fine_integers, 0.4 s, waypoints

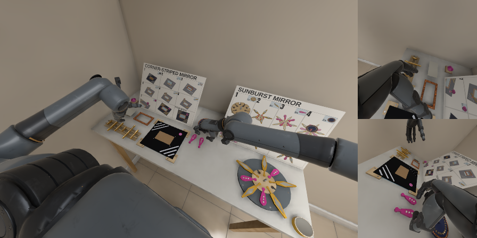R 503 136 61, -3 10 -99, 13 99 10, 19, tips 17 22 107, 26 71 109, 6 44 75, -13 40 67. L 375 510 164, 70 7 -71, 53 -72 45, 96, tips 17 13 122, 29 -106 123, 6 -107 125, -18 -107 121. Base. Camera 116 44 612, 57 36 -74, 54 -84 0
50345,13611,6092,-2003,-30978,-1574,1901,1719,2197,10744,2613,7076,10943,560,4419,7482,-1312,4036,6657,37454,51013,16370,24994,10513,10735,9600,1689,1267,12195,2906,-10600,12348,560,-10692,12459,-1799,-10704,12099,0,0,0

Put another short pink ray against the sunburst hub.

50376,14116,170,-1522,-30558,-1178,1922,1709,2152,10795,2619,7080,10938,560,4426,7424,-1328,4034,6584,37493,50946,16435,24999,10505,10732,9600,1683,1261,12197,2905,-10594,12350,560,-10686,12460,-1800,-10704,12098,4,-6,3
